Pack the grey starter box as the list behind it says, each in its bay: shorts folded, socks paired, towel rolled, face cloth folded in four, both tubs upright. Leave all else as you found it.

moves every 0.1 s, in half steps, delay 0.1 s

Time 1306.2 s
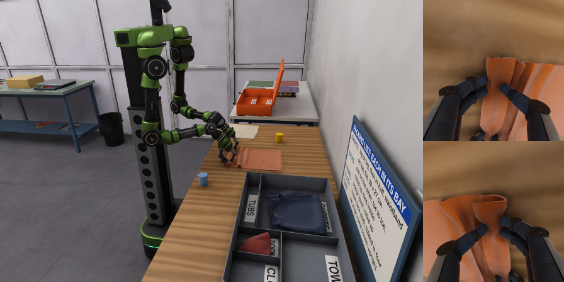C525 R519707619519598502405518528016t500483645i512516646m488516646e410650596 L525707656516598490597482482017t500518646i512483647m488484647e436649724

R504502497498500488500t500504500i500497501m500495500 L504500499498500488500t500495500i500505500m500506500
R504502499496500488500t500505500i500497501m500495500 L504500497498500488500t500494500i500505500m500506500
R504502499496500488500t500505500i500496501m500495500 L504500499498500488500t500494500i500505500m500506500
R504502499496500488500t500505500i500496500m500495500 L506500499496500488500t500494500i500505500m500506500
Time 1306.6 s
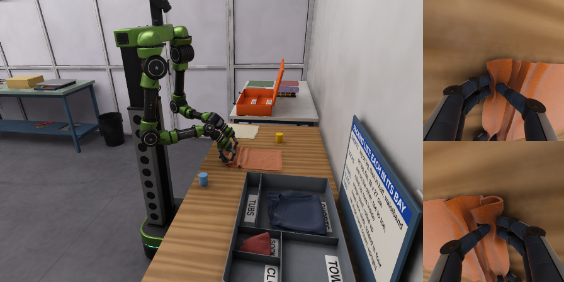C525 R519707619525597500407525527008t500487646i512513647m488511647e408650595 L526707656523597489595475483005t500512646i512489647m488490647e435649725

R504504497498500488500t500506500i500495500m500495500 L506500499496500490500t500494500i500505500m500507500
R504504497498498490500t500506500i500495500m500494500 L504500499498500490500t500493499i500506500m500508499
R504502497t500505499i500495500m500494499 L502500500499500492500t500492499i500506500m500508499
R502502500499500496500t500502499i500495500m500493499 Lt500497498i500507499m500505498
